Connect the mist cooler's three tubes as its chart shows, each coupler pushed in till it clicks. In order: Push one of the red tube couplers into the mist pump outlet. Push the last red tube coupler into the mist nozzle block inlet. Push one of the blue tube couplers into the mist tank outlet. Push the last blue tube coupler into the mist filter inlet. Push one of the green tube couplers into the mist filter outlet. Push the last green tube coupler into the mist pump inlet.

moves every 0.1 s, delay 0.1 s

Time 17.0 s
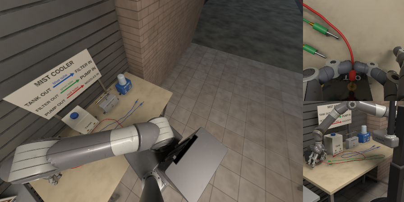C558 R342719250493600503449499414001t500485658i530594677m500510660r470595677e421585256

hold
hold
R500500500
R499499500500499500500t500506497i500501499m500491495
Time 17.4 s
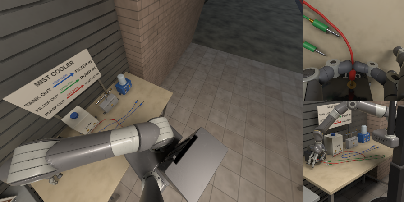C558 R342719250492600504449499414001t500485658i530594677m500510661r470595677e421585255

R496499503502495503500m500490494
R492500506503493505500
R490499508502495504500t500507496m500489493
R486498510t500508495m500487492
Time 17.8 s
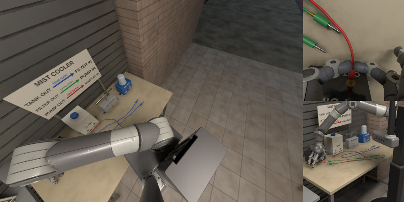C557 R341719251488599506455500411001t500485658i530594676m500510660r470595677e421584255

R486498510t500510495m500485491
R483497512t500511494m500483490
R479497515t500512493m500481488
R478497517t500513492m500479487
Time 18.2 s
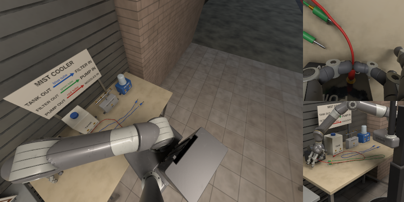C557 R337719254488599506455500411000t500486658i530594676m500510660r470595677e420586257

R485497513
R485496513
hold
hold
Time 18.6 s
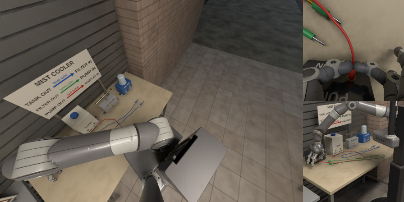C557 R336719254488599506455500411000t500486658i530594676m500510660r470595677e419587258

R491497508e499501500
R496498503e502497496
R500498501
R502499499
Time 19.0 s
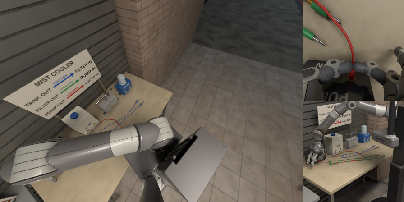C557 R337719253487599506455500411000t500486658i530594676m500510660r470595677e420586256

hold
R501499500
R501499499500499500500
hold
